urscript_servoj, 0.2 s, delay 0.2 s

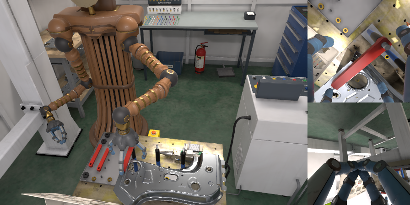R joints 12 -22 20 112 61 -79 -116, 467 -279 -6, 58 58 -58, -7 74 67, 6, tips 0 -14 178, 11 -2 179, 1 11 178, -11 -1 179. L joints 47 80 -83 82 79 -94 29, 777 338 285, 0 -1 -100, -100 8 0, 195, tips 0 114 177, 85 -1 179, 0 -115 176, -84 0 179. Torso joints 241. Base. Camera 1513 615 1233, -78 -12 -62, -12 99 -5
servoj([0.2141, -0.3851, 0.3489, 1.9573, 1.0701, -1.3776, -2.0165]) # right
rq_move(248) # right
set_thumb([0.000, -0.014, 0.178]) # right
set_index([0.011, -0.002, 0.179]) # right
set_middle([0.001, 0.011, 0.178]) # right
set_ring([-0.011, -0.001, 0.179]) # right
servoj([0.8242, 1.3900, -1.4571, 1.4346, 1.3860, -1.6484, 0.5120]) # left
rq_move(0) # left
set_thumb([0.000, 0.114, 0.177]) # left
set_index([0.085, -0.001, 0.179]) # left
set_middle([0.000, -0.115, 0.176]) # left
set_ring([-0.084, 0.000, 0.179]) # left
set_torso([0.241])
set_base([0.000, 0.000, 0.0000])

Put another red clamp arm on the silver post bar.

servoj([0.2141, -0.3850, 0.3487, 1.9564, 1.0702, -1.3771, -2.0172]) # right
rq_move(255) # right
set_thumb([0.000, -0.012, 0.177]) # right
set_index([0.007, -0.003, 0.177]) # right
set_middle([0.001, 0.008, 0.176]) # right
set_ring([-0.006, 0.000, 0.177]) # right
servoj([0.8225, 1.4395, -1.4205, 1.4433, 1.4308, -1.6937, 0.5216]) # left
set_middle([0.000, -0.115, 0.175]) # left
